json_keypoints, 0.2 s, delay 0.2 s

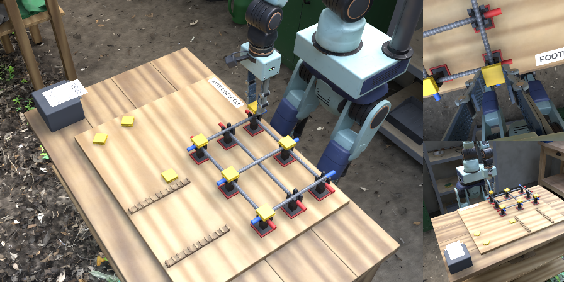R 353 24 974, 0 0 -100, -1 -100 0, 33. Base. Camera 1027 765 1893, -39 -55 -73, -82 57 0
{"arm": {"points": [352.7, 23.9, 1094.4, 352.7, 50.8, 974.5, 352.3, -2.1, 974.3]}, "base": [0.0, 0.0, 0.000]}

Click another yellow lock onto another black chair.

{"arm": {"points": [353.0, 23.8, 1069.3, 352.7, 34.2, 949.3, 352.7, 14.2, 949.2]}}
